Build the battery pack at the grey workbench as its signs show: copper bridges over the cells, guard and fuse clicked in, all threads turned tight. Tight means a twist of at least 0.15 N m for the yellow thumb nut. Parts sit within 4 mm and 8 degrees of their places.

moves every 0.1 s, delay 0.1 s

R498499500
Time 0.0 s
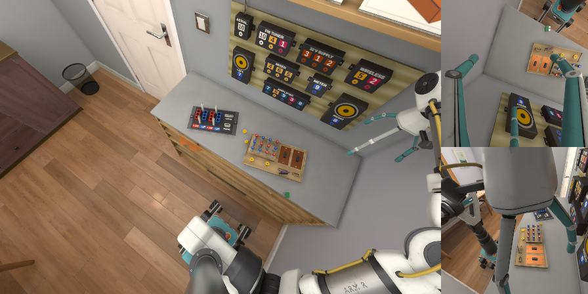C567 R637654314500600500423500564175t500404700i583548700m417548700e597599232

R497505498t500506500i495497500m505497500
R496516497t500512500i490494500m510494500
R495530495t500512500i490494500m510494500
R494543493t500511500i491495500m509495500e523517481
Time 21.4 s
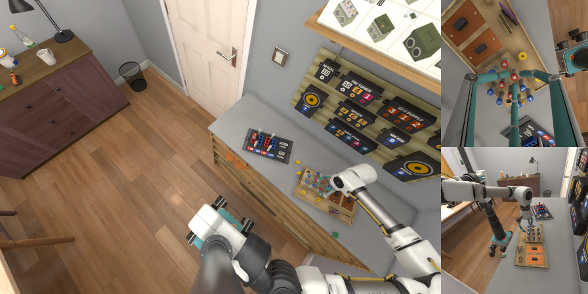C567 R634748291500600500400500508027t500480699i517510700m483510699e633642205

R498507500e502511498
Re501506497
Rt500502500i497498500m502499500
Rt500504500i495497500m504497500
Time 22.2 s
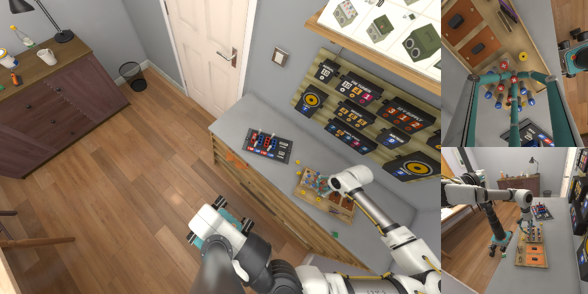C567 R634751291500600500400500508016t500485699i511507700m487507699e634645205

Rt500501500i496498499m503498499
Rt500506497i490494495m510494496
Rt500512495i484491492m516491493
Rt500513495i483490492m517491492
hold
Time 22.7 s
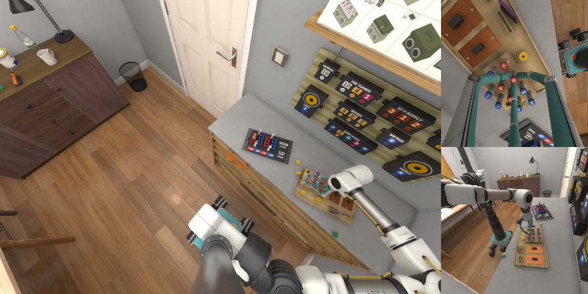C567 R634751291500600500400500508012t500487698i509506699m489506699e634645205

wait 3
R499498500
hold
hold
R499492500
R498486500
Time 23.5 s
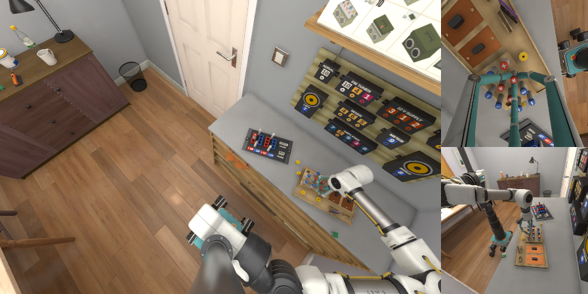C567 R635751291500600500400500508012t500487698i509505699m489506699e634645205

R498476500
R498467500
R498454500
R495445503500501500500e496480494
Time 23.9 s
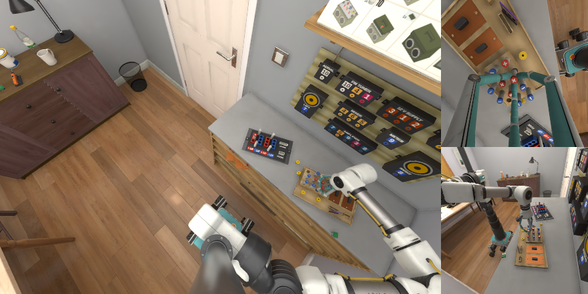C567 R634744291500600500400500508012t500487698i509505699m489506699e633642203

R485446515500504500500e495475507
R471455529499508500500
R459470542499511501500
R452482550499513501500
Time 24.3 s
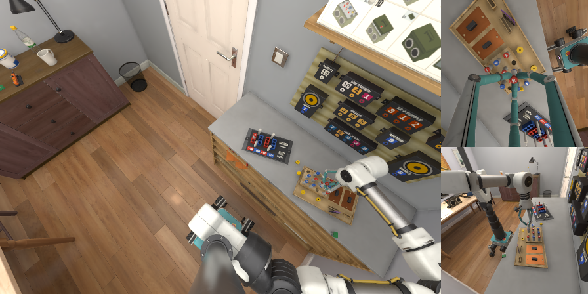C567 R630729297501600500401500513012t500487698i509505699m489506699e632635209

R449490552499513501500m516490493e490486558
R448494553499514500500e487488560
R448495554500514500500e484490561
R447496554500513500500e481492560
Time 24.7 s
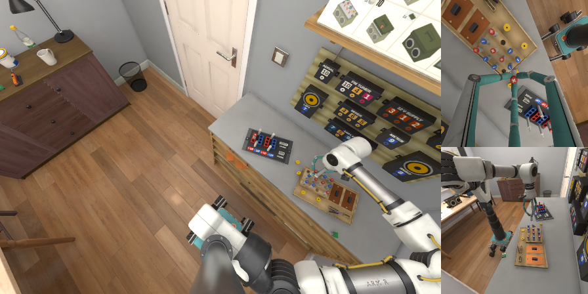C567 R617725311500600499403500526012t500487698i509505699m489506699e629631223

R447497554500513500500e478494560
R447497554500513500500e475497560
R447497554500513500500e472499559
R447497554500513500500e469501557
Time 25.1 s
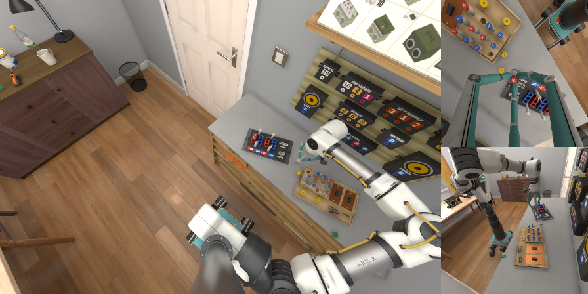C567 R601725328500600498408501539012t500487698i509505699m489506699e623628243

R447497554500513500500e466502555
R447496554500513500500e462504555
R447496553500514500500e459505553
R447496554501514500500e456506551
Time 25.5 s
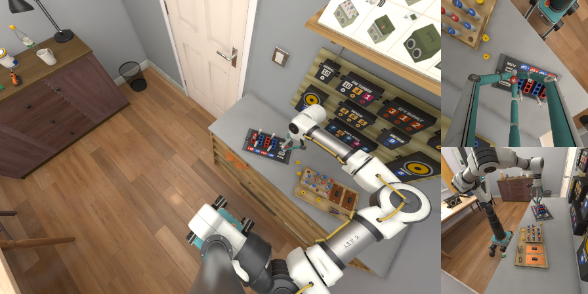C567 R585724344500600498415501552012t500487698i509505699m489506699e612628261

R447497553501514500500e453509550
R447498554500513500500e448512548
R447499554500513500500e443516548
R449504552500513500500e441521545
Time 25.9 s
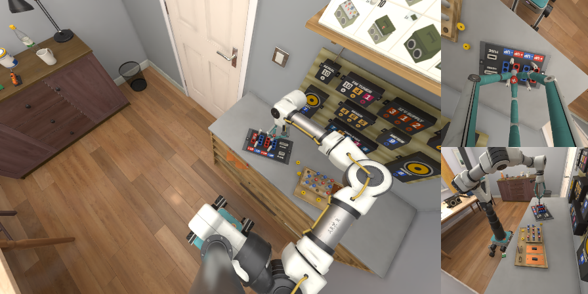C567 R567723363499600498425501566012t500487698i509505699m489506699e593632281

R456517544500512500500e446527539
R466530534501510500500e456530532
R478537520
R489536510501504500500
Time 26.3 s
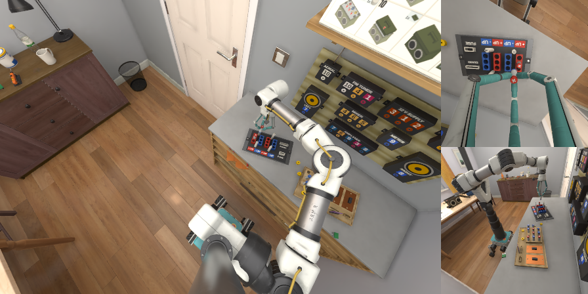C567 R555729377499600497433501575012t500487698i509505699m489506699e578640292

R495525503
hold
hold
hold
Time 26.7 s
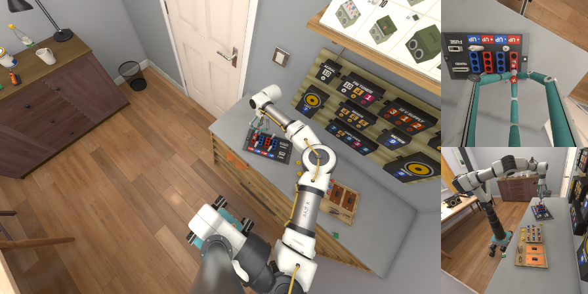C567 R553737378499600497435501576012t500487698i509505699m489506699e577643293

hold
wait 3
R500499499
hold
hold
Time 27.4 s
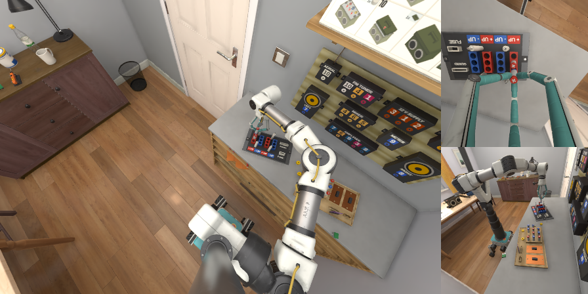C567 R553737378499600498435501576012t500487698i509505699m489506699e578644293

hold
hold
R498505498502500498500
R498512498504500497500
R498516498
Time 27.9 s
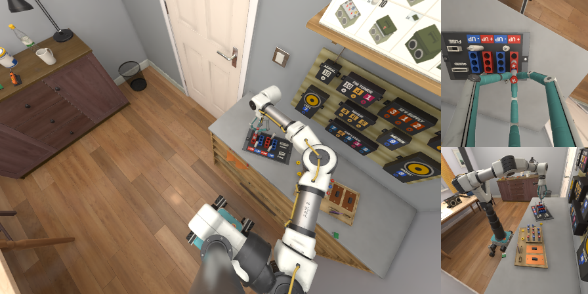C567 R553739378500600499435501576012t500487698i509505699m489506699e578644292

R498517499
R499516499
R499514500
R499512499
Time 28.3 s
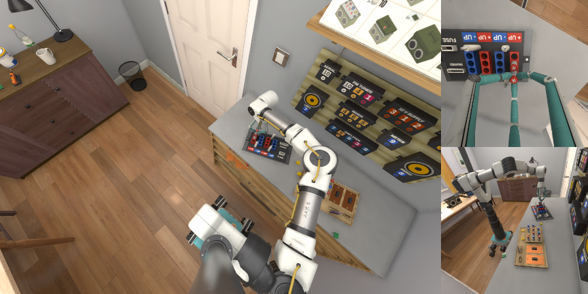C567 R553744378501600501435500576012t500487698i509505699m489506699e579646292

R499512499
R499512499e497507502
R499511499
R499508500t500509497i486492494m514491494
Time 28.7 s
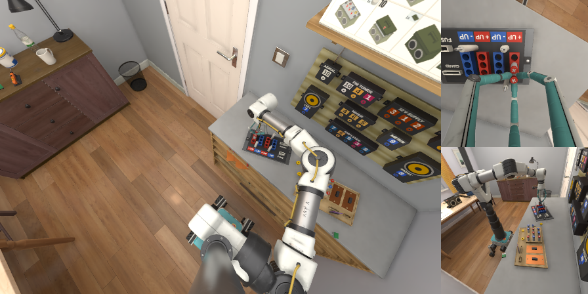C567 R553748378501600501435500576012t500487698i509505699m489506699e579648293

Rt500507498i489493495m511493495
R499502500
Rm511493496
Ri489494496
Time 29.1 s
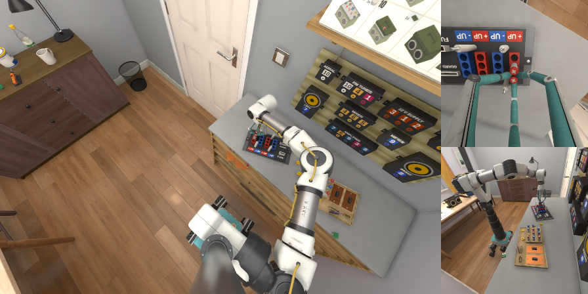C567 R554750378501600501435500576012t500486699i510505699m489506699e579649293

hold
hold
Rt500504499i495497498m506497498
Rt500499500i500499500m501500500
Ri501500500m499500500
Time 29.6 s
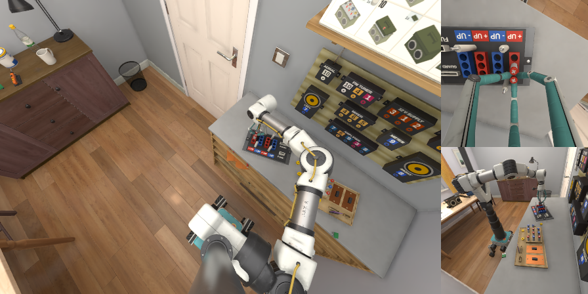C567 R554750378501600501435500576013t500486699i510506699m488506699e579649293

R499499499t500499500i501501500m498501500
Rt500498500i501501500m498501500
Ri502501500
Ri502501500m499501500
